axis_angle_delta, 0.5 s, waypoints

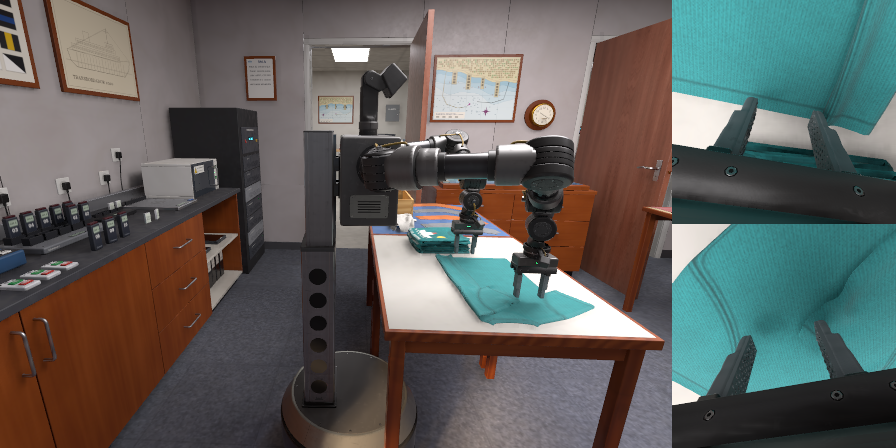R 524 -254 37, 0 0 -100, -100 4 0, 60. L 458 107 40, -1 0 -100, -100 5 1, 52. Base. Camera -44 -1188 509, -1 96 -27, 100 1 0

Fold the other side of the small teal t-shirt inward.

right position: 2.5 -0.1 2.0; rotation: 0.20 0.97 0.15 0.2; gripper: 5.5
left position: 1.9 -0.1 1.7; rotation: -0.30 -0.95 0.03 0.4; gripper: 4.9
base: 0.0 0.0 0.0
